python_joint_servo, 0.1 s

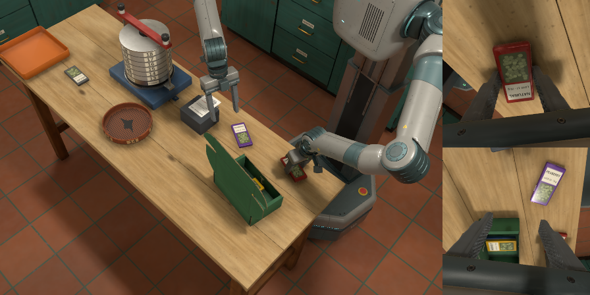R joints 95 37 -118 105 94 -51 -16, 580 -136 197, 0 26 -97, -99 16 4, 80. L joints 75 34 -124 113 60 -44 -10, 427 116 17, -5 -23 -97, 98 -20 0, 55. Torso joints 861. Base. Camera 1237 699 1420, -36 -47 -80, -81 59 2
right.servo_j([1.656, 0.638, -2.060, 1.827, 1.647, -0.888, -0.284])
right.gripper.move(0.080)
left.servo_j([1.305, 0.587, -2.171, 1.969, 1.051, -0.776, -0.181])
left.gripper.move(0.055)
torso.move(0.861)
base.move(0.000, 0.000, 0.000)

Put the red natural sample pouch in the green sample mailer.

right.servo_j([1.656, 0.638, -2.060, 1.827, 1.645, -0.887, -0.283])
left.servo_j([1.366, 0.609, -2.157, 2.043, 1.090, -0.817, -0.169])
left.gripper.move(0.053)
